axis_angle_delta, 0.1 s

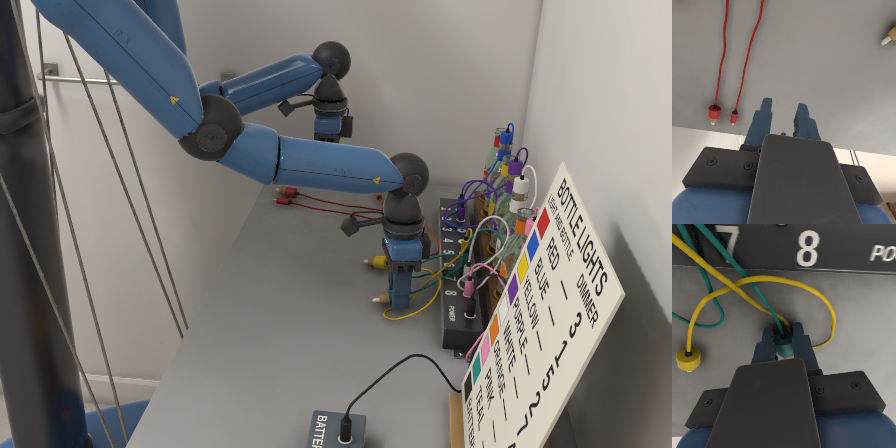R 585 -40 18, 2 0 -100, 23 -97 0, 23. L 423 249 126, 0 0 -100, 0 -100 0, 30. Base. Camera 586 -1146 675, -9 90 -43, 99 12 3

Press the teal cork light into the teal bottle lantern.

right position: -0.3 -0.3 3.6; rotation: 0.19 -0.76 -0.62 3.8; gripper: 0.0
left position: 0.0 0.0 0.0
base: 0.0 0.0 0.0
